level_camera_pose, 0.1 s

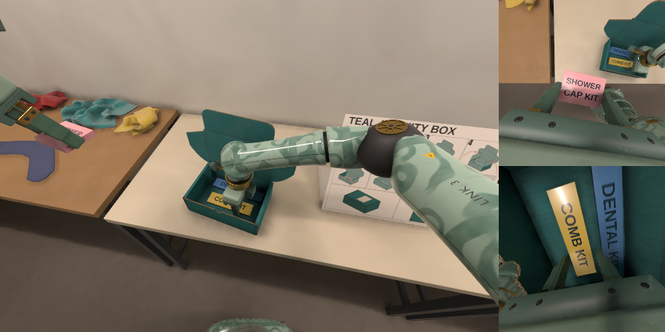R -29 530 301, 0 100 -1, 37 1 93, 51. L -332 207 255, 12 95 29, 92 0 -38, 74. Base. Head 0 49. Camera 1334, 0 75 66, 100 0 0
R493632325500600499537501593051 L417552314512595529592500462074 B500500500 E500500

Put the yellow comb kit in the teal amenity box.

R493621325 L417552314512595529592500462064
